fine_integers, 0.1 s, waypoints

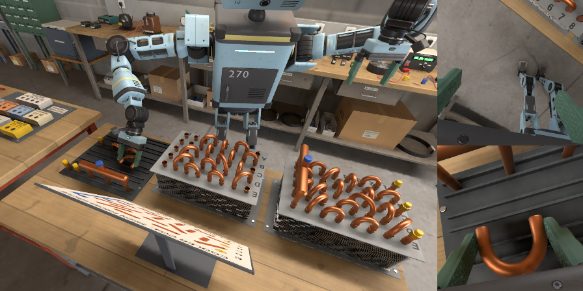R 416 -543 51, 51 -24 -83, -42 -91 0, 78. L 409 331 440, 0 0 -100, 0 -100 0, 110. Base. Camera 1027 -199 705, -74 6 -67, 4 100 5
41575,-54290,5111,28143,-6256,8704,7803,40924,33149,44000,-31389,-15,37,11000,0,0,0

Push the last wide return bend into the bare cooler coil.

41477,-53561,7104,28151,-6294,8682,6804,40932,33126,43950,-31424,-27,-1,11000,12,-11,0
